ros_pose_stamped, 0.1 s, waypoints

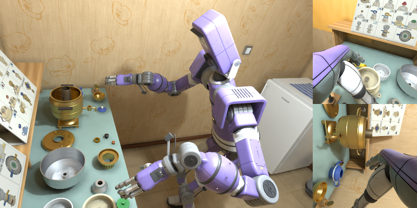R 568 -328 234, 43 -74 -52, 90 40 17, 96, tips 15 -12 123, 21 106 124, 4 106 125, -13 107 122. L 508 390 270, 45 -45 -77, -71 -71 0, 96, tips 15 12 123, 21 -106 124, 4 -106 125, -13 -107 122. Base. Camera 590 853 909, -21 -80 -56, -98 14 16
right_pose: {position: {x: 0.5679, y: -0.3277, z: 0.2343}, orientation: {x: 0.509, y: 0.708, z: -0.202, w: 0.447}}
right_gripper: {position: 0.0960}
right_thumb: {thumb_x: 0.0151, thumb_y: -0.0121, thumb_z: 0.1230}
right_index: {index_x: 0.0211, index_y: 0.1057, index_z: 0.1242}
right_middle: {middle_x: 0.0040, middle_y: 0.1064, middle_z: 0.1253}
right_ring: {ring_x: -0.0125, ring_y: 0.1068, ring_z: 0.1216}
left_pose: {position: {x: 0.5077, y: 0.3895, z: 0.2705}, orientation: {x: 0.868, y: -0.360, z: 0.315, w: 0.130}}
left_gripper: {position: 0.0960}
left_thumb: {thumb_x: 0.0151, thumb_y: 0.0120, thumb_z: 0.1231}
left_index: {index_x: 0.0211, index_y: -0.1057, index_z: 0.1242}
left_middle: {middle_x: 0.0040, middle_y: -0.1062, middle_z: 0.1253}
left_ring: {ring_x: -0.0125, ring_y: -0.1069, ring_z: 0.1216}
base: {forward: 0.0000, left: 0.0000, turn_left: 0.000}

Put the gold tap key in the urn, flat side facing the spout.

right_pose: {position: {x: 0.5442, y: -0.3468, z: 0.1740}, orientation: {x: 0.592, y: 0.677, z: -0.254, w: 0.356}}
right_thumb: {thumb_x: 0.0149, thumb_y: -0.0120, thumb_z: 0.1231}
right_index: {index_x: 0.0211, index_y: 0.1056, index_z: 0.1243}
right_middle: {middle_x: 0.0039, middle_y: 0.1063, middle_z: 0.1253}
right_ring: {ring_x: -0.0126, ring_y: 0.1067, ring_z: 0.1216}
